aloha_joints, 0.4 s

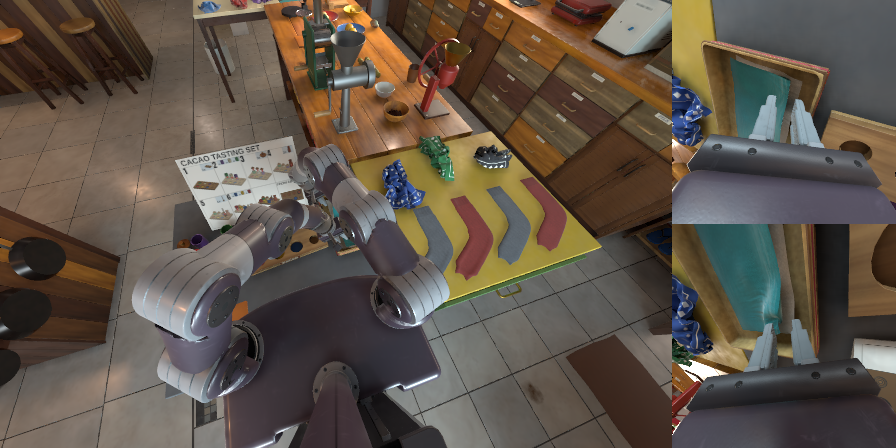R joints -15 75 2 66 -33 49 40, 551 -153 52, 0 -43 -90, 0 90 -43, 24. L joints -39 30 78 41 54 24 -10, 366 -154 52, 0 -43 -90, 1 90 -43, 24. Torso joints 827. Base. Camera 7 -20 845, 47 -14 -87, -30 -96 0
[-0.681, 0.523, 1.354, 0.713, 0.950, 0.426, -0.181, 0.25, -0.263, 1.313, 0.036, 1.151, -0.583, 0.847, 0.704, 0.25, 0.827, 0.000, 0.000, 0.000]

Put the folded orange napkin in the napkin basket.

[-0.686, 0.458, 1.281, 0.842, 0.824, 0.425, -0.067, 0.32, -0.259, 1.238, 0.039, 1.207, -0.535, 0.829, 0.663, 0.32, 0.827, 0.000, 0.000, 0.000]
